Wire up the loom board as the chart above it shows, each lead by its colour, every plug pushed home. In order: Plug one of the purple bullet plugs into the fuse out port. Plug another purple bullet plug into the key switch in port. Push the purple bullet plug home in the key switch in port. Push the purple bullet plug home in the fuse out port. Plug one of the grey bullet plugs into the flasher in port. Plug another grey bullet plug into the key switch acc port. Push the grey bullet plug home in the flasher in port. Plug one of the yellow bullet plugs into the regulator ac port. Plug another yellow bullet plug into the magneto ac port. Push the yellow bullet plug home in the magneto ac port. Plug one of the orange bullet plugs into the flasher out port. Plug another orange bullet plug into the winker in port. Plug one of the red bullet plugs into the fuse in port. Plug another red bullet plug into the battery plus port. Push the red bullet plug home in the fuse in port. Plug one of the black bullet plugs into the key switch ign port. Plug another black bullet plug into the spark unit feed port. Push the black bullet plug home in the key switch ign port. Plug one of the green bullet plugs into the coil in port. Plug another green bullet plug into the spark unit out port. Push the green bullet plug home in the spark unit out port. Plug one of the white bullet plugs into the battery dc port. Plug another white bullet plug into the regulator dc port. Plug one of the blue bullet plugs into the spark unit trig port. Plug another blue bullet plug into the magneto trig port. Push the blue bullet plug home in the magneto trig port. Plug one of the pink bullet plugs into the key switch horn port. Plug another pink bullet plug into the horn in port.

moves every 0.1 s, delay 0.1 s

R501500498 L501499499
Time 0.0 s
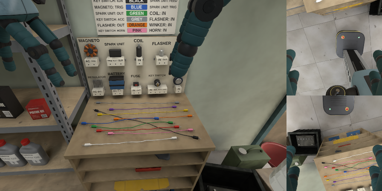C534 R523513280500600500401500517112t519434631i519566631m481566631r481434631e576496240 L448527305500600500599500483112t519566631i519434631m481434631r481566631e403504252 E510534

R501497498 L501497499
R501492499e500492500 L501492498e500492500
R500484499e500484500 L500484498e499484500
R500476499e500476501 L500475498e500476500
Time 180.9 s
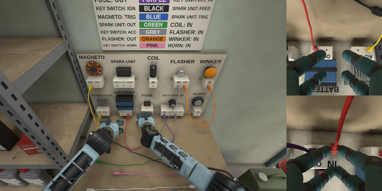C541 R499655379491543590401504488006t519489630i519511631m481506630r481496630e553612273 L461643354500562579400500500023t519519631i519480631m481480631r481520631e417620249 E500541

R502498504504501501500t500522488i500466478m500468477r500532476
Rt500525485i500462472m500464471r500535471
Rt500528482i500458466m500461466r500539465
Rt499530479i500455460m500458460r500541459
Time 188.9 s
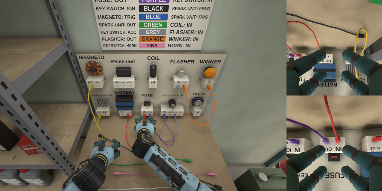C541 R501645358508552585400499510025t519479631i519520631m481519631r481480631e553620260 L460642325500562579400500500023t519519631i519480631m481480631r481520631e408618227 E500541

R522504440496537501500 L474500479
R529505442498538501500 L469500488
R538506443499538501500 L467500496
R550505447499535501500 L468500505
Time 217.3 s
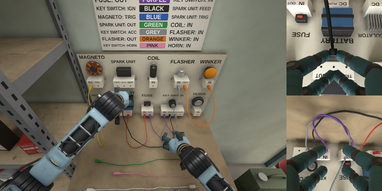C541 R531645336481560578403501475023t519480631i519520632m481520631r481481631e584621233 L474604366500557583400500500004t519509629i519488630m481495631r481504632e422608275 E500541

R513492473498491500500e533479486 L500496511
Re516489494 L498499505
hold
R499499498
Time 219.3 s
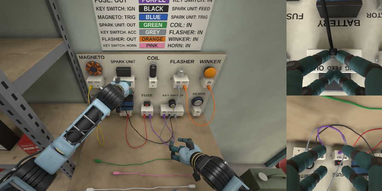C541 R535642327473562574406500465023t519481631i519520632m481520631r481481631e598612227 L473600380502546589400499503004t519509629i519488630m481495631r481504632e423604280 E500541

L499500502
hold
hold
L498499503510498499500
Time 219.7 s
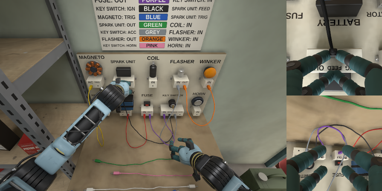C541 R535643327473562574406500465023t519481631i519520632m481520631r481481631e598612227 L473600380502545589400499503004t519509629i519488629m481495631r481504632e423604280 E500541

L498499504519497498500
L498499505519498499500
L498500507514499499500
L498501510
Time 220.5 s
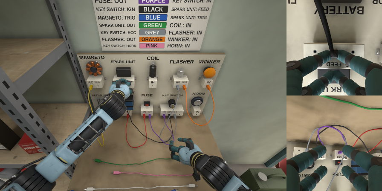C541 R535642328473561574406500465023t519481631i519520632m481520631r481481631e597613228 L473599383500527596400500500004t519510629i519489628m481495631r481504632e423608277 E500541

hold
hold
R500499504500506500500 L498502508t499474484i500537474m500540466r500459464
R502496503500512500500 L499501505t500491496i500515493m500516491r500483491
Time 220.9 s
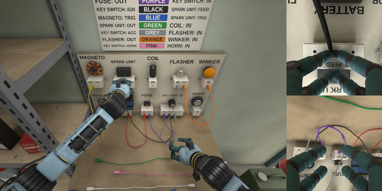C541 R535642328473561574406500466023t519481631i519520632m481520631r481481631e598613228 L473600383500527596400500500004t519509629i519489629m481495631r481504632e423608278 E500541

R503492502500520500500 L499501503501500500500t500501500i500499500m500499500r500501500
R505489500500526500500 L499501501500500500500t500503500i500497500m500497500r500503500
R506487498500530500500 L499500499t500505500i500496500m500496499r500505499
R507485497500531500500 L500498495499500500500t500510501i500490501m500488499r500514499
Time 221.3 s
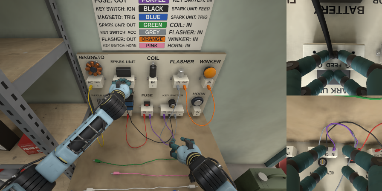C541 R537639327491562578401500489023t519481631i519520632m481520631r481481631e588618223 L473600382500527596400500500010t519513629i519486629m481492632r481506632e423608276 E500541

R506486496500531500500 L500490483494500500500t500510502i500489502m500488500r500516499
R506488496500531500500 L499481469487500500500t500503501i500494501m500490500r500515499
R506493496500531499500 L498476451479499500500i500501501m500496500r500505500
R506497497500531499500 L497480436475497500500r500499500
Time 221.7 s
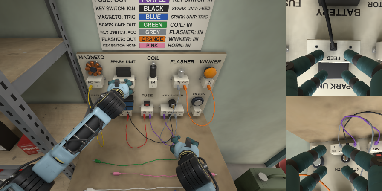C541 R541635326520562576403500526023t519481631i519520632m481520631r481481631e571624222 L473596375500536593400501500027t519521631i519477630m481481631r481521631e422607275 E500541

R506502497500531500500 L494494425479494500500r500498500
R506507497500531500500 L491511422487491500500r500498500
R506512497500531500500 L488524422493488500500
R506516496500531499500 L485532424496485500500
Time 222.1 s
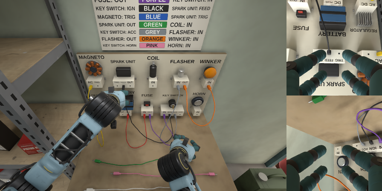C541 R543636325547562563420500560023t519481631i519520632m481520631r481481631e556625226 L470596350494555583400500493023t519519631i519480631m481481631r481520631e421609273 E500541

R505520496500530500500e473497521 L481543435497481499500
R506522497500530500500e483497528 L476554449497476499500
R507524498500530501500e492497534 L472565468497472499500e492513464
R508526498499530502500e497497537 L469572484497469499500
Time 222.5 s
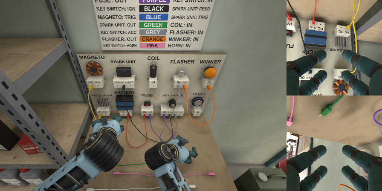C541 R546644324567562542447500585023t519481631i519520632m481520631r481481631e546625234 L463611329476558578405501470023t519519631i519480631m481481631r481519631e417616259 E500541

R507528498498529505500e499495536 L468575491497468500500
R506529498498527508500e499494533 L468575491497468499500
R505526498498522510500e498495524 L470574486496469497500
R504520498498516510500e500496516 L473571484494471495500
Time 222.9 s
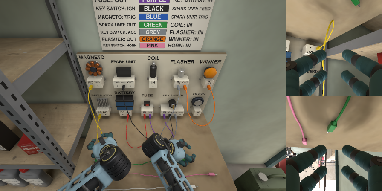C541 R549654322573566516479500598023t519481631i519520632m481520631r481481631e545623246 L451638325450561561423501436023t519519631i519480631m481481631r481519631e417620249 E500541

R502512498e501498509 L481557487492477492500
R501505499499503504500 L490540493492484491500
L497521497494491493500
L499509499
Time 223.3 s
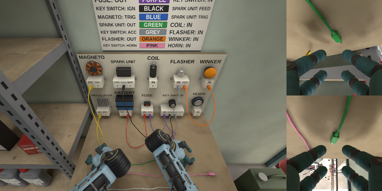C541 R549658322569572507490500599023t519481631i519520632m481520631r481481631e545622250 L444657321441570541443500418023t519519631i519480631m481481631r481519631e422622245 E500541

L500501499499499498500
hold
hold
R504504500501500495500 L499504501503500504500
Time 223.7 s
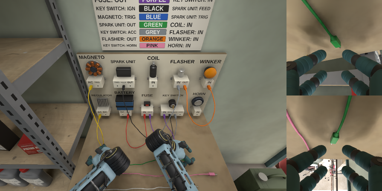C541 R549658322569572507490501599023t519481631i519520632m481520631r481481631e545622250 L444659321442572539445500417023t519519631i519480631m481481631r481519631e423623244 E500541

R507509501501501490500 L497509502505499508500
R508514502501501489500 L496513502506499510500
R507516501501500490500 L496514501505499509500
R504514500501500494500 L498513500
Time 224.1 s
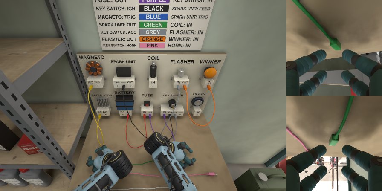C541 R551662323576564507491501600023t519481631i519520632m481520631r481481631e545622251 L443662322436565542445500416023t519519631i519480631m481481631r481519631e424623245 E500541

R502510499 L499510499502500502500
R501505499
hold
hold
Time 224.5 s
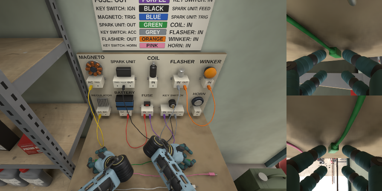C541 R552665323579561507490500600023t519481631i519520632m481520631r481481631e545622252 L443665322434562543446500416023t519519631i519480631m481481631r481519631e425623245 E500541

R500500499
hold
Rt500506500i500494500m500495500r500506500 Lt499496500i500504500m500505500r500495500
R499500499 L501500499
R498500500t500506500i500493500m500495500r500506500 Lt500496500i500504500m500505500r500495500
Rt500506500i500493500m500495500r500506500 L502500500t500496500i500504500m500505500r500495500
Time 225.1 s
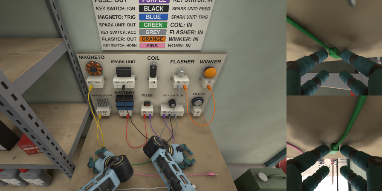C541 R552665323579561507490500600014t519485632i519516632m481516631r481485631e545622252 L443665322434562543446500416016t518516631i519483631m481484631r481516631e425623245 E500541

Rt500506500i500493500m500495500r500506500 L501500500t500496500i500504500m500505500r500495500
R500501499t500501499i500498499m500495500r500506500 Lt500496500i500505500m500505500r500495500
Rm500495500r500506500 Lt500501500i500500501m500505500r500495500
Rm500495500r500505500 Li500499500m500505500r500495500
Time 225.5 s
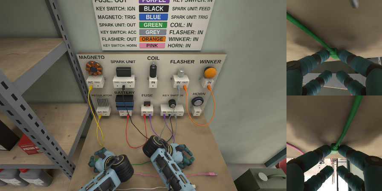C541 R551665323579561508490500600010t519488632i519514632m481511631r481491631e545622253 L443665322434562543446500416011t518513631i519486631m481490631r481510631e425623245 E500541

Rm500495500 Lm500505500r500495500
Rt500507497i500488495m500490495r500510495 Lt500493497i500512495m500510495r500490495
Rt500521489i500467481m500471480r500530479 L500500499t500478489i500533481m500529480r500471480
Rt500532478i500454461m500458460r500543458 Lt500468479i500546462m500542460r500459460
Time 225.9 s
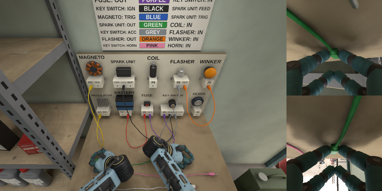C541 R551665323579561508491500600008t519489630i519512631m481507631r481495631e545622253 L443665322434562543446500416008t518512630i519488630m481494631r481506631e425623245 E500541

Rt500534474i500452454m500456454r500545451 L501496499t500472483i500540469m500538467r500463467
R501499498t500533476m500457455r500544452 L502484499500501500500t500478488i500533478m500531476r500469477
R501497499t500532477 L504467500500505500500t500484492i500526485m500524484r500476484
R499484499500497500500 L512448502500514500500t500485493i500525486m500523485r500478485
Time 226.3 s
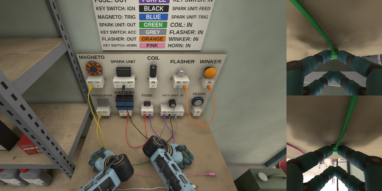C541 R551665323579561507490500600004t519491629i519511631m481505630r481496630e545622252 L443662322435562543445500417005t518511629i519489630m481495630r481505630e425623245 E500541

R494469501500493500500t500528482i500456462m500461464r500541461 L520434503500524500500t500481491i500530482m500528481r500473481
R484455502501483500500t500523487i500461471m500466473r500536470e500504485 L526426504500532501500t500477488i500535477m500532475r500468476
R473449504501472499500t500518491i500467479m500472480r500530478e496505476 L528423505501535501500t500474484i500538471m500536469r500464470
R466446504502464498500t500522488i500463474m500468475r500534473e497506472 L529423508501536501500t500471481i500542466m500539464r500461465
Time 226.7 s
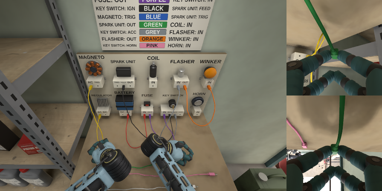C541 R548654324576562518478500597005t519490629i519511631m481505630r481496630e546622250 L450640324450562560423500436005t518511629i519489630m481495630r481505630e419621246 E500541

R464447503502461497500t500526485i500459469m500464470r500538468 L529424513501536500500t500468478i500544460m500541458r500459459e485485529
R464448502502461497500t500529481i500456462m500461464r500541461 L529427522501535500500t500468477i500546457m500542456r500458456
R464450501502461498500t500531478i500453456m500458458r500543455 L529429531501534500500
R464450500502461498500t500532477i500452454m500457456r500544453 L528432538501533501500
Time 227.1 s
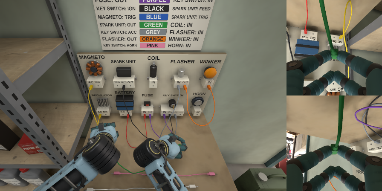C541 R535636326562560551437499577005t519490629i519511631m481505630r481496630e547624242 L461614330479562576404500473005t518510629i519489630m481496629r481504629e413616255 E500541

R464450499502460498500 L527433542501533500500
R464449498502460498500 L526434543501532500500
R464449501502460498500 L525435542501531499500
R465450512502462499500 L521445535501526499500
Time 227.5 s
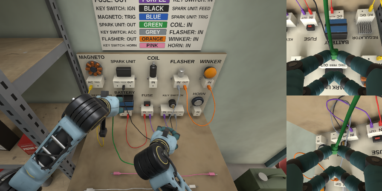C541 R521618326532558575408499540004t519491629i519511631m481505630r481496630e552625240 L471591345509562578401500512004t518510629i519489630m481496629r481504629e416608271 E500541

R468455528502465499500 L516458526501520499500
R477467550502474499500 L510475515501512499500
R487481568502485499500e496483552
R495490579e496478555 Lt500472482i500542465m500539464r500461464
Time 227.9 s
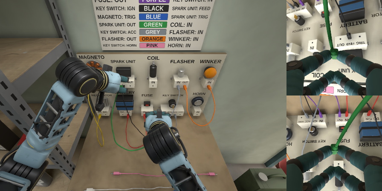C541 R511605338503557582400500503004t519491629i519511631m481505630r481496630e552623250 L476578354526562574406500533004t518510629i519489630m481496629r481504629e419599282 E500541

R499494581 Lt500477487i500537473m500534473r500466473
R501495568 Lt500482491i500530481m500527481r500473481
R501494550 Lt501485494i500525486m500523486r500478486
R501495528
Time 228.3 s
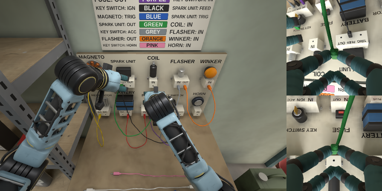C541 R510603364501556583400501500004t519491629i519511631m481505630r481496630e550615268 L476578354527562574406501534005t518511629i519489630m481495630r481505630e419599282 E500541

hold
hold
Rt500528482i500456461m500461464r500541461
Rt500523487i500461470m500466472r500536470
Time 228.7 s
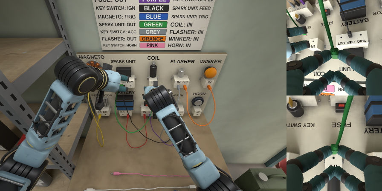C541 R509602370500556583400500500004t519491629i519511631m481505630r481496630e549612272 L476577354527561574406501534006t519511630i519489630m481495630r481505630e419599282 E500541

R501500501501498500500t500518491i500467478m500472480r500530478
R502499506507492499500t499514494i500472483m500477485r500525483
R503497511513486498500
R504497514512488498500 L501499499
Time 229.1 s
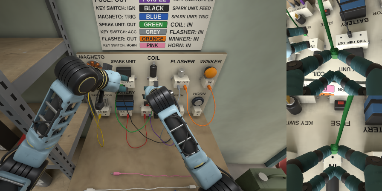C541 R510602371496552585400501495006t519489630i519511631m481506630r481496630e551612272 L476578354527561574406501534006t519511630i519489630m481495630r481505630e419599282 E500541

R503498513t500520490i500467479m500471480r500530478
R501499511t501523487i500463474m500467475r500534473
R500499508t501518491i500469481m500473482r500528480
R499499506501500500500t500516493i500473484m500476485r500525484
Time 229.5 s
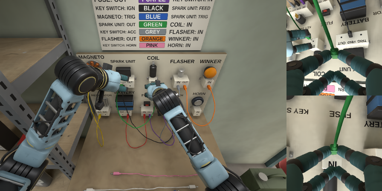C541 R510601376490545589401503487005t519489630i519511631m481506630r481496630e555613272 L476577354527561574406501534006t519511630i519489630m481495630r481505630e418599282 E500541

R500499506
R501498506504501500500
R501497505507503501500
R501498504507503501500t500519491i500470482m500474483r500528481
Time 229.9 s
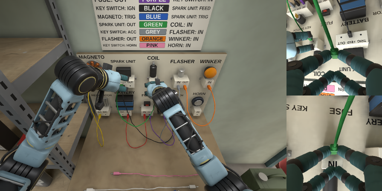C541 R510601378490543590401504487006t518489630i519511631m481506630r481496631e555612274 L476577354527561574406501534006t519511630i519489630m481495630r481505630e419599282 E500541

Rt500522488i500466477m500469478r500532476
Rt500525485i500462471m500465472r500536470
R501500503t500528482i500458466m500462467r500539464
Rt500531479i500456460m500459461r500542458
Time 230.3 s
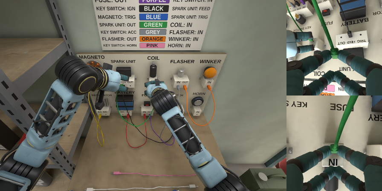C541 R510600379492539592401503490005t519490630i519511630m481505630r481496630e555613273 L476577354527561574406501534006t519511630i519489630m481495630r481505630e419599283 E500541

Rt500533476i500453454m500457455r500544452
Rt500533477 Lt499483492m500523485
R502499504505504502500m500457456
R502499506510507503500
R502499508511508504500
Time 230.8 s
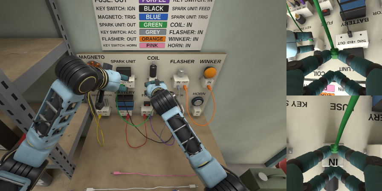C541 R510600379492538592400503491004t519490629i519511630m481505629r481496630e554613273 L476577354527561574406501534006t518511630i519489630m481495630r481505630e419599283 E500541

R503500509510507503500
R503501512
R504502513
R504502514502501500500
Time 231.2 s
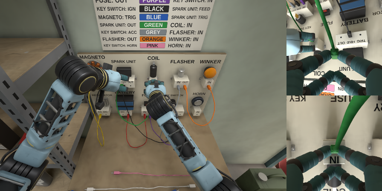C541 R510600382498528596400500498004t519490629i519511630m481505629r481496630e552614272 L476577355527561574406501534006t518511630i519489630m481495630r481505630e419599284 E500541

R504503513
R504503514
hold
R504504513
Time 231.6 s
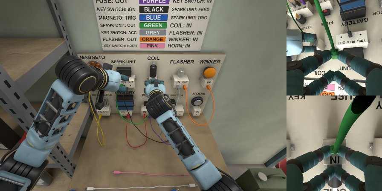C541 R510600384498527596400499499004t519491629i519511630m481505629r481496630e552613274 L476577355527561574406500534006t518511630i519489630m481495630r481505630e419599285 E500541

hold
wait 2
R503503509t500520489i500468480m500471480r500530478
R502502505501501500500t500502500i500497499m500497499r500503499
R501501503t500498500i500502500m500502500r500498500
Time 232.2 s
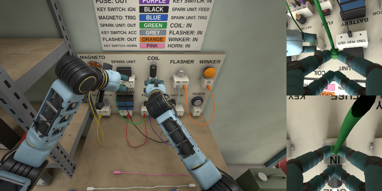C541 R510599383499527596400500499005t519491629i519512631m481505630r481496630e552613274 L476577355527561574406500534006t518511630i519489630m481495630r481505630e419599284 E500541

R500500501500500500500t500496500i500503500m500504500r500496500
R499499497t500492501i500506500m500510500r500489500
R499497492499500500500t500490501i500507500m500510500r500485500
R500490483495500500500t499493501i500504500m500511501r500484500
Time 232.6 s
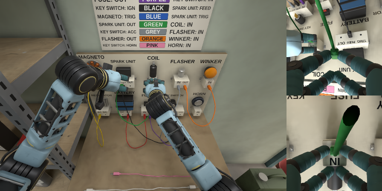C541 R510599382498527596400500499016t519484630i519517631m481512630r481490630e552613270 L476578354527562574406501534006t518511630i519489630m481495630r481505630e419599282 E500541

R501481472488500500500t499498501m500506501r500490500 L501501498500499501500
R503471458480498499500r500498500 L503511501501495500500
R507465449474494498500 L506524504502490500500
R517460448476485497500e497489514 L510540507503484499500
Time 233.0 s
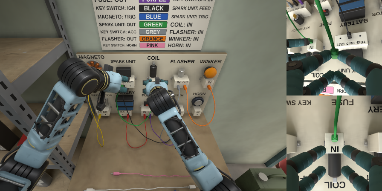C541 R511593371498542591400500498023t518480631i519520631m481519631r481479631e551613271 L477580355524561575405500531006t518511630i519489630m481495630r481505630e419599282 E500541

R526458453482476497500 L512551512504480499500
R528463464489475498500r500501500 L514554520505479500500t501480489i499529482m500528480r500472481
R524471475494479498500 L513549527504481500500t501476486i499534477m500532475r500468476
R514483486497487499500 L509531530503487500500t501473483i499538472m500536470r500464470
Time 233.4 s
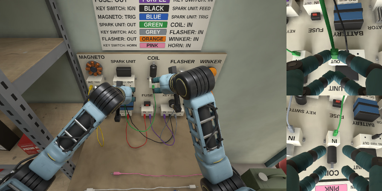C541 R518580356478560577404500473023t518481631i519520631m481519631r481480631e552610276 L480597361507558581400500508005t518511630i519489630m481495630r481505630e423605278 E500541

L504513528t500471480i500541466m500539464r500461464
L500502519t500468478i500544461m500541459r500459459
Lt500468476i500546457m500542455r500458456
R500499498 Lt500469479i500544461m500541459r500459460
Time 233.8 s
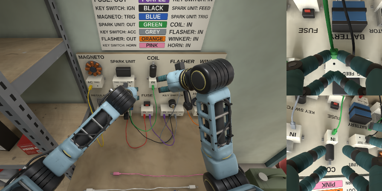C541 R520578354472561574406500465023t518481631i519520631m481519631r481480631e554609277 L481603369500556583400500500005t519510629i519489630m481496630r481504629e429605279 E500541

Lt500474484i500539470m500536469r500464469
Lt500479488i500533478m500531477r500470477
Lt500484492i500526485m500524484r500476484
L500499499t500485493i500525487m500523486r500478486
hold
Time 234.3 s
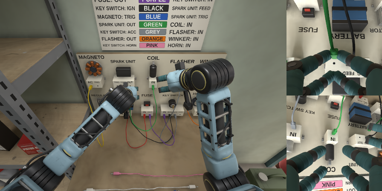C541 R520577354473561574406500465023t518481631i519520631m481519631r481480631e554608277 L481602370500556583400500500005t519511629i519489630m481495630r481505629e429605280 E500541

L500498499
hold
hold
hold
L500497504508504501500
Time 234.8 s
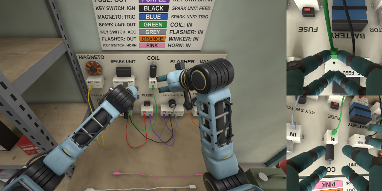C541 R520577354473561574406500465023t518481631i519520631m481519631r481480631e554608277 L481602370500556583400500500006t519511629i519489630m481495630r481505629e429605280 E500541

L501496510514508502500
L500497513513508502500
L500498513t500481490i500531481m500528480r500472481
L500499511t500477487i500535476m500532475r500468476
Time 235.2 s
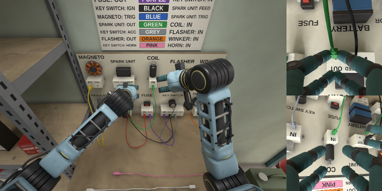C541 R520577354473561574406500465023t518481631i519520631m481519631r481480631e554609277 L482601373505546588400498506006t519511629i519489630m481495630r481505629e426605278 E500541

L500499509t500482491i500528483m500526482r500474483
L500499507t500484493i500525486m500523485r500477486
L500498506501500500500
L500497505504499499500
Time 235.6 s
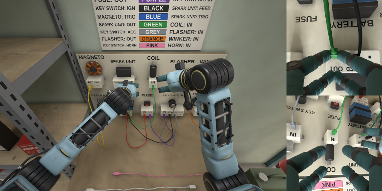C541 R520577354473561574406500465023t518481631i519520631m481519631r481480631e554609277 L481601377506545589400497508006t519511629i519489630m481495630r481505630e426604279 E500541

L499497505507498499500
L499498503507498499500
Lt500481490i500531481m500528481r500472481
Lt499477487i500535476m500532476r500468476
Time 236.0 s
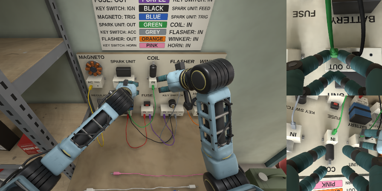C541 R520577354473561574406500465023t518481631i519520631m481519631r481480631e554609278 L481600379505540592400498506006t519511630i519489630m481495630r481505630e426605280 E500541

Lt499474484i500539470m500536470r500464470
Lt500471481i500542465m500539464r500461465
Lt500469478i500545459m500541458r500459459
Lt500468477i500546456m500543456r500458456
